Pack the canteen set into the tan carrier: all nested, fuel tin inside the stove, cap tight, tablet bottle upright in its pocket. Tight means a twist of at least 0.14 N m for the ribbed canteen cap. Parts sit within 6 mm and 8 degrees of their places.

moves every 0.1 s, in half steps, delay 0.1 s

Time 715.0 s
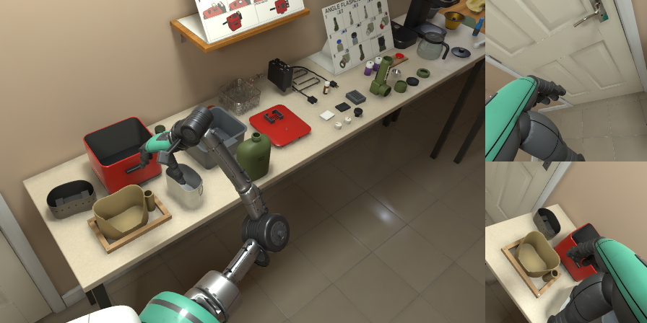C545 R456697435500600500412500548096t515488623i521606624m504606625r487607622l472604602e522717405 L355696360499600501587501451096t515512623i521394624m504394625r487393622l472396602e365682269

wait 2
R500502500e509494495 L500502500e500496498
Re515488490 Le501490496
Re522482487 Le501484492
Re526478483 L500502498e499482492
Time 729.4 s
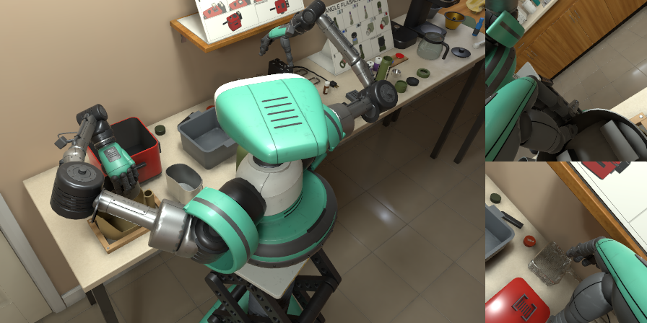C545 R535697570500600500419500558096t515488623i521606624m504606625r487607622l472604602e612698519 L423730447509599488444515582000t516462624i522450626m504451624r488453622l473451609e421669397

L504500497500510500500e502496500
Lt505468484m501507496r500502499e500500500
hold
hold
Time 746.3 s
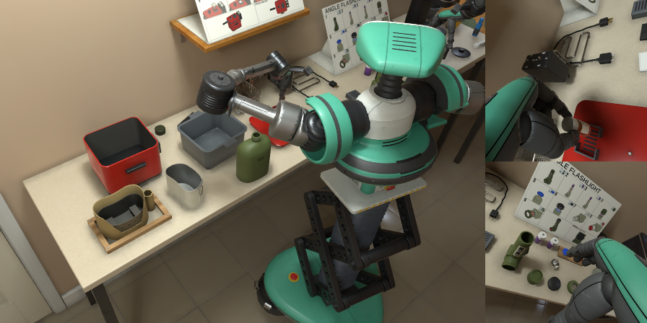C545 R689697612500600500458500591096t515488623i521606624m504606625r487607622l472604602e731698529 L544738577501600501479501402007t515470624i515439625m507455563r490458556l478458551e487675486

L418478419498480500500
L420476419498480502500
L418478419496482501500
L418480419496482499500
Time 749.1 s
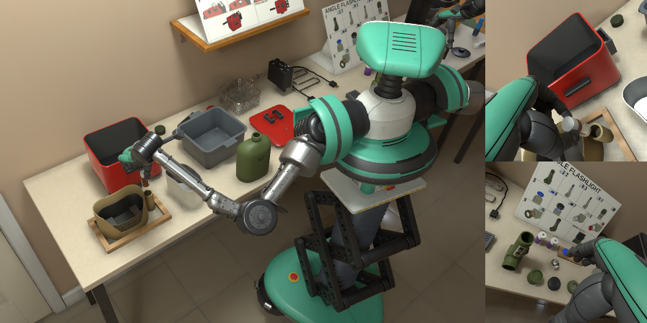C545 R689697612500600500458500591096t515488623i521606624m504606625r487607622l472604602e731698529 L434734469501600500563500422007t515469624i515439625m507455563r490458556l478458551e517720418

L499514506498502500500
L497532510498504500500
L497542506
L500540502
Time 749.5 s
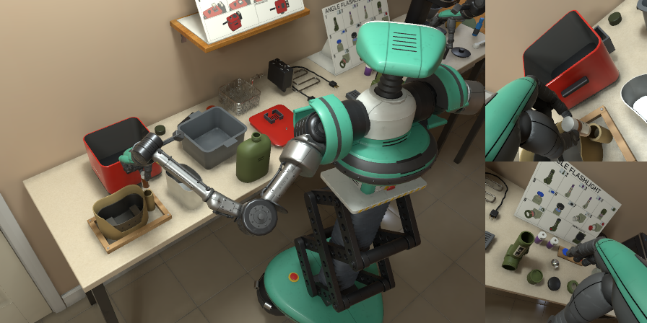C545 R689697612500600500458500591096t515488623i521606624m504606625r487607622l472604602e731698529 L434737470501600499562499422007t515469624i515439625m507455563r490458556l478458551e517720418

L500524500
L500508500
hold
hold
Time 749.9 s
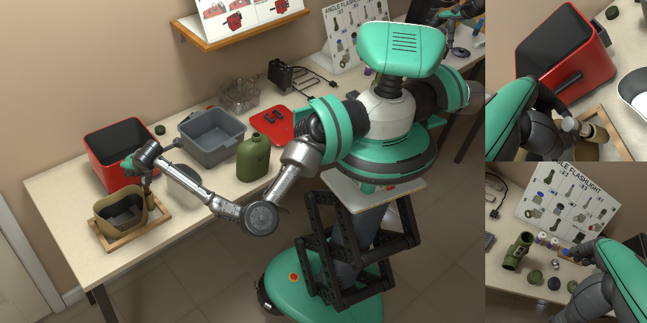C545 R689697612500600500458500591096t515488623i521606624m504606625r487607622l472604602e731698529 L434742470501600499562499421007t515469624i515439625m507455563r490458556l478458551e518722418

L500508498
L500518498502502498500e506512503
L500522498e506512503
L500522500e506510501
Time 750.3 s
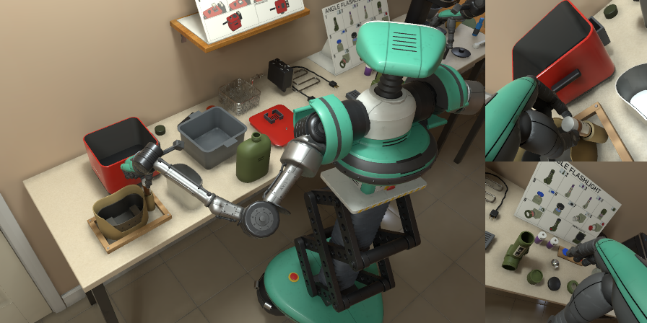C545 R689697612500600500458500591096t515488623i521606624m504606625r487607622l472604602e731698529 L434745470501600500561499421007t515469624i515439625m507455563r490458556l478458551e519723418

L500526500e508508499
L500530500e510510499
L500528500e508508499
L500524500e506508501
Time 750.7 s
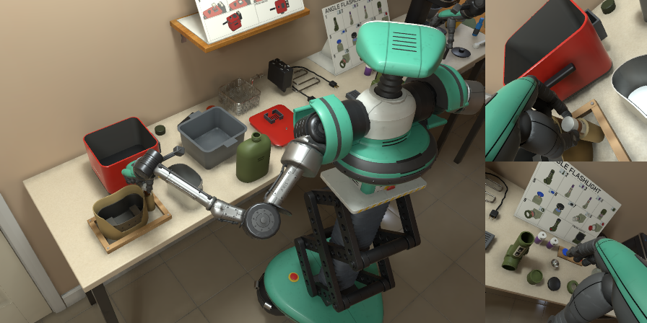C545 R689697612500600500458500591096t515488623i521606624m504606625r487607622l472604602e731698529 L434751470501600500561499421007t515469624i515439625m507455563r490458556l478458551e520724418

L500514500
hold
hold
hold
hold
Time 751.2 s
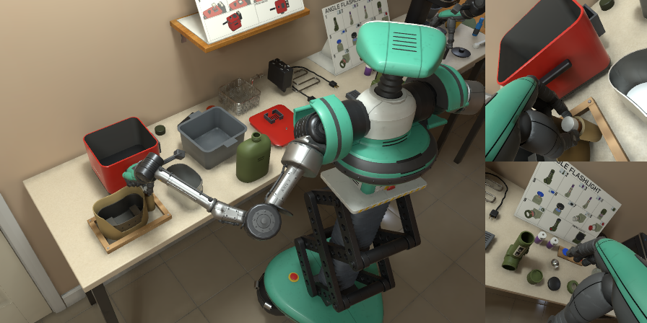C545 R689697612500600500458500591096t515488623i521606624m504606625r487607622l472604602e731698529 L434753470501600500561499421007t515469624i515439625m507455563r490458556l478458551e521725419

hold
L500498500t501491498i501508498
Lt499500500i500501500
L500498500t500501500i500499500
L500492500t500502500i500499500
L500468500t500502500i500498500
L499442506t500502500i500497500
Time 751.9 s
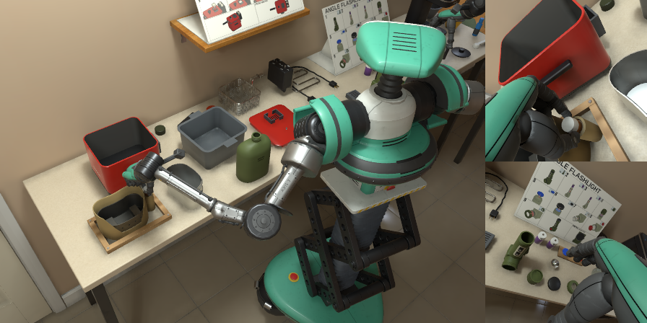C545 R689697612500600500458500591096t515488623i521606624m504606625r487607622l472604602e731698529 L434752470501600500561499421011t515472625i515437626m507455563r490458556l478458551e521725418

L500420528500504500500t500505500i500493500m500500502r500500503l500501503
L503414555500508498500t500501500i500498500m500501507r500501504e457474519
L506424583500510498500t500505500i499494500r500503504l501502506
L507442602502512498500t500509500i499490500r500501505l500501503
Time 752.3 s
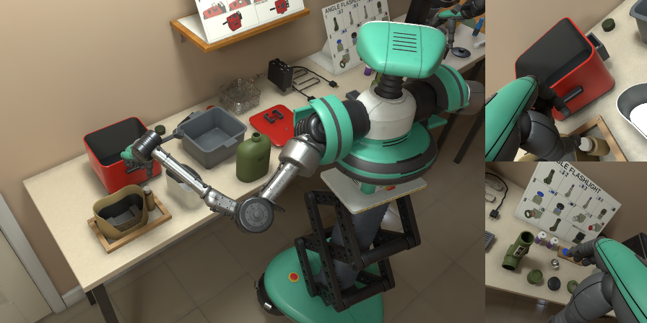C545 R689697612500600500458500591096t515488623i521606624m504606625r487607622l472604602e731698529 L434735477502600501558499419016t515475625i515433626m507456567r490458559l478459553e515720420

L512466612502516496500t500514500i500485500m500500502
L513486617502518496500t500516500i500484500m499500502r500500504l500500502e453470536
L515498619502516496500m499500504r500500502e455470541
L517502619502516496500r500500502e457462541
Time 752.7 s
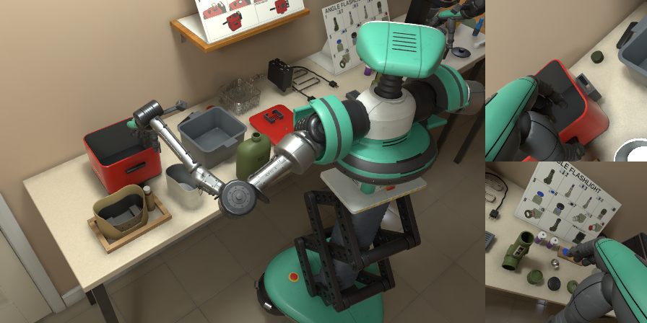C545 R689697612500600500458500591096t515488623i521606624m504606625r487607622l472604602e731698529 L437729501504600501548499412039t515490625i515416626m506456571r490460564l478460557e504713427

L521508618502516496500r500500502l500500502e460460541
L528514616504516499500e462462546
L532518615504516499500
L534522611502518496500l501501501
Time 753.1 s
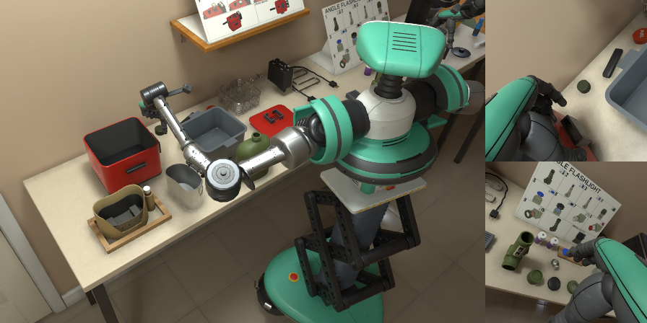C545 R689697612500600500458500591096t515488623i521606624m504606625r487607622l472604602e731698529 L442731527506600502537499407045t515494625i515413626m506456574r490460566l478460559e495704436

L541522610502518496500
L545522608504516497500
L551522607504516497500
L553522606502516496500
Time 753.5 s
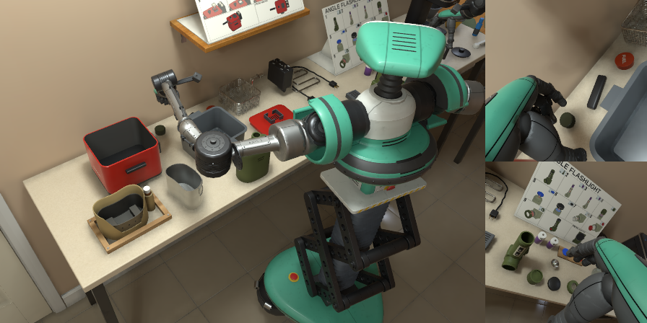C545 R689697612500600500458500591096t515488623i521606624m504606625r487607622l472604602e731698529 L451736550510600501525499403045t515494625i515413626m506456574r490460566l479461560e488693449

L557522604502516498500
L560524602502516498500e488478579
L560534596502516496500
L561546590502514496500
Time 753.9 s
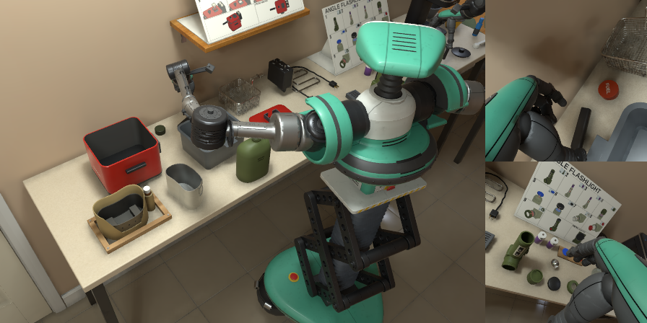C545 R689697612500600500458500591096t515488623i521606624m504606625r487607622l472604602e731698529 L463741572512599500513499401045t515494625i515413626m506456574r490460566l479461560e485685466

L556558584504512499500
L551568573502512498500
L541562560502510498500
L531546544502508498500
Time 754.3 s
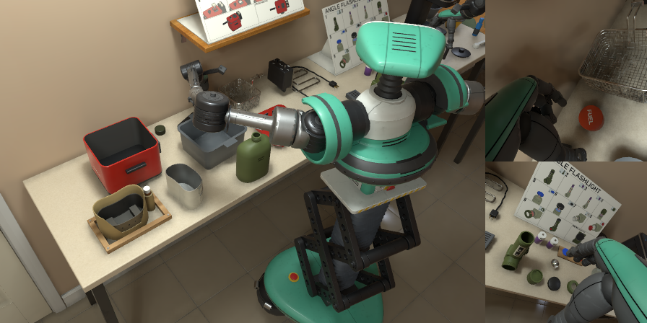C545 R689697612500600500458500591096t515488623i521606624m504606625r487607622l472604602e731698530 L475753589514599499503499400045t515494625i515413626m506456574r490460566l479461560e485686483

L515524524
L505508507
hold
hold
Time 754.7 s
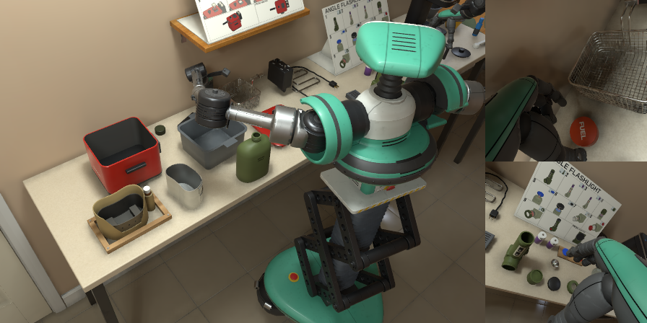C545 R689697612500600500458500591096t515488623i521606624m504606625r487607622l472604602e731698530 L478758593515599500501500400045t515494625i515413626m506456574r490460566l479461560e486689490

hold
hold
L502520502e503498510
L505542505e504508515
L505550505
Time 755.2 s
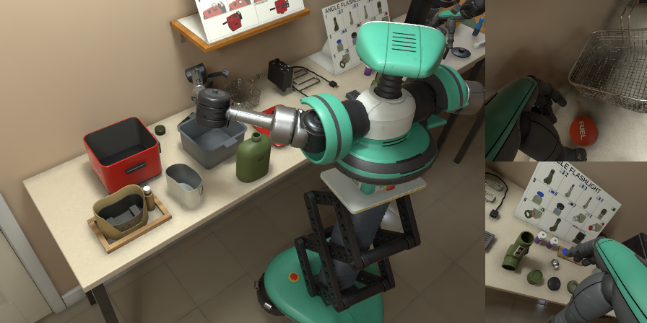C545 R689697612500600500458500591096t515488623i521606624m504606625r487607622l472604602e731698529 L478759593515599500501500400045t515494625i515413626m506456574r490460566l479461560e486689491

L502548502t500498500i500501500
L500538502502498500500t500493500i500506500
L500528500t500489500i500510500
L498514498t500490500i500510500
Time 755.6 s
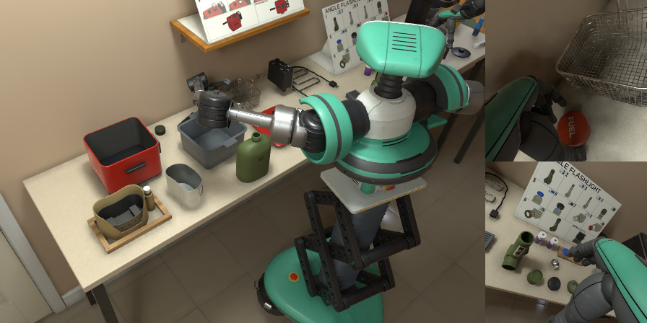C545 R689697612500600500458500591096t515488623i521606624m504606625r487607622l472604602e731698529 L479769594515599500501500400042t515492625i515414626m506456574r490460566l479461560e487693493

Lt500490500i500511500
L500500500t500492500i500506500
Lt501499499i501505499r500500499
Lt501494499i501509498m500500498r500500497l500499498
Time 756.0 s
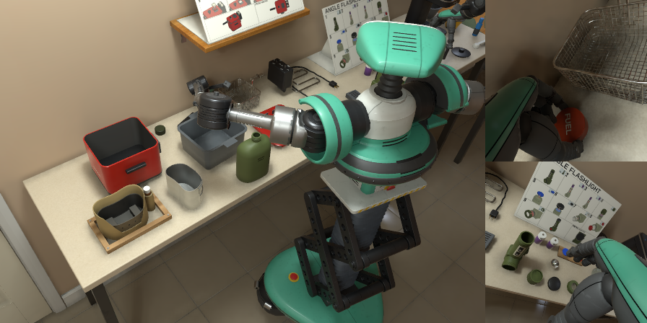C545 R689697612500600500458500591096t515488623i521606624m504606625r487607622l472604602e731698529 L479771594515599501502500400029t515484625i515423626m506456574r490460566l479461560e487694493

L500498500t501490498i502514497m501500497l501500497
L500480500t501488498i501512498r500500497
L498460498t501485498i501513498m500500497r500500497l501500497
L490436487500496500500m500500497r500500497
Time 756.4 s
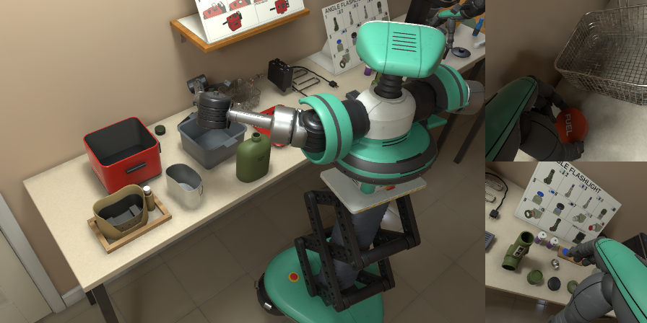C545 R689697612500600500458500591096t515488623i521606624m504606625r487607622l472604602e731698529 L479769594515599501501500400029t515484624i515425625m507456571r490460563l479461557e487693493

L481422473500492500500m500500497r500500497l500500498e491464461
L469412460500488500500m500500497r500500497l500500498e491462446
L462414449498484498500e492470438
L453420438498480498500t500487498m500500497r500499497l500499498e495482427
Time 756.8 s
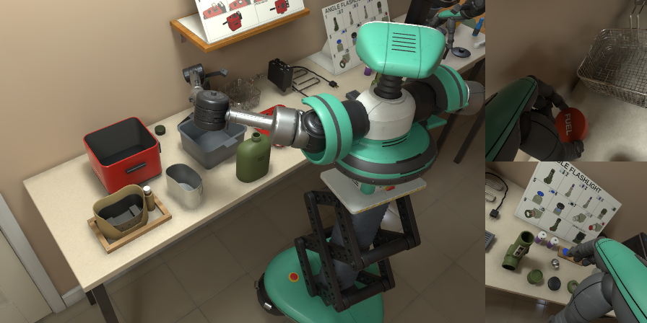C545 R689697612500600500458500591096t515488623i521606624m504606625r487607622l472604602e731698530 L475755589514599502507501400028t515484624i515425625m506456568r490460560l479461554e485686485

L447434429500478500500e500492419
L440450418500476500500m500500497l500499498
L439464412498474500500
L437470409498472500500m500499498r499499499l500499499
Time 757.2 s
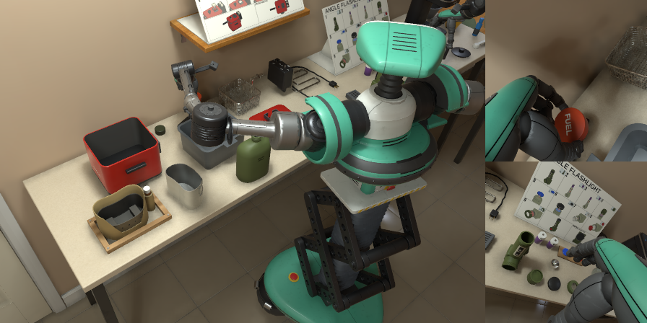C545 R689697612500600500458500591096t515488623i521606624m504606625r487607622l472604602e731698529 L463740572514599505525501403028t515484624i515425625m506456564r490459557l479460552e485685468

L437472409498472500500
L439474408498472500500
L441474406500472500500r500498499l500499499
L446474402500472500500
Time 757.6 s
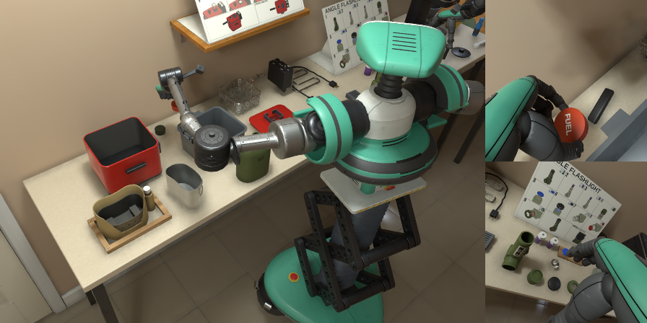C545 R689697612500600500458500591096t515488623i521606624m504606625r487607622l472604602e731698529 L450734553513599507545500411029t515484624i515425625m506455563r490458557l478459551e487691452

L448474401498470500500
L450474401498470500500e524538455
L450476401498472500500e525540459
L453484397498472500500
